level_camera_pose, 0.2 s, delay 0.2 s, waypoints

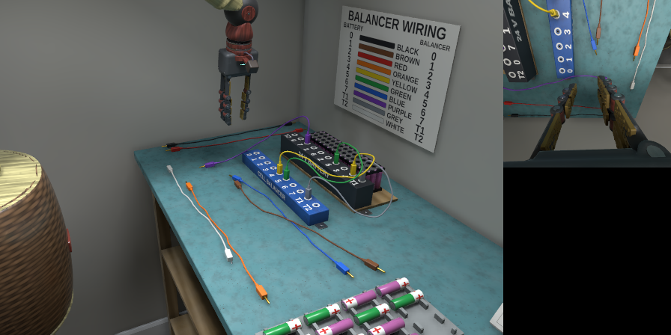R -47 398 1105, -8 99 13, -87 0 -49, 40. Base. Camera 576, 0 45 89, 100 0 0
R488599526492599513413500451040 B500500500

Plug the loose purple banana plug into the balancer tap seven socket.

R484600528484598509449500414040
